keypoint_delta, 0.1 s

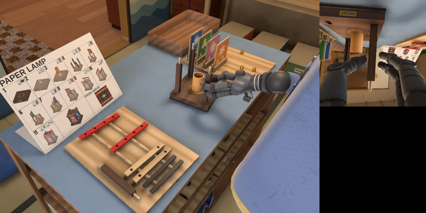R 199 663 857, -80 39 47, -50 0 -86, 31, tips 0 -28 176, 15 26 178, -15 26 178. Base. Camera 797, 0 68 74, 100 0 0

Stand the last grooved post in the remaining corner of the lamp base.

R502499499502499504498499496t500501500i500501500m500501500 B500500500
